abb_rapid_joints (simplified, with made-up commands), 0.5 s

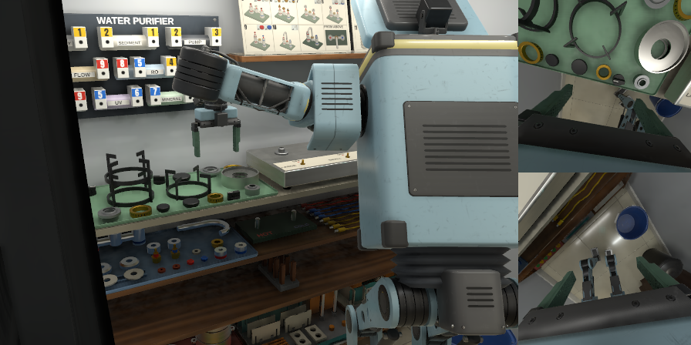R joints 150 31 -100 136 -68 77 -79, 310 -98 964, 0 0 -100, 0 -100 0, 110. L joints 90 125 -62 128 -75 82 -145, 236 534 943, -2 0 -100, 48 -88 -1, 110. Torso joints 359. Base. Camera -961 427 1287, 95 -1 -33, -1 -100 1
T_ROB_R: MoveAbsJ [149.8,31.0,-99.7,136.4,-68.3,76.7,-79.2], v10, fine, tool0;
T_ROB_R: g_MoveTo 110.0;
T_ROB_L: MoveAbsJ [90.1,125.3,-61.9,128.3,-74.7,82.4,-145.4], v10, fine, tool0;
T_ROB_L: g_MoveTo 110.0;
Set_torso [359.0];
Set_base [0.0,0.0,0.0];

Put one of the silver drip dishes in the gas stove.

T_ROB_R: MoveAbsJ [149.8,31.0,-99.7,136.4,-68.3,76.7,-79.3], v100, fine, tool0;
T_ROB_L: MoveAbsJ [90.1,125.4,-62.0,128.1,-74.7,82.3,-145.1], v150, fine, tool0;
Set_base [35.5,-27.2,-1.9];
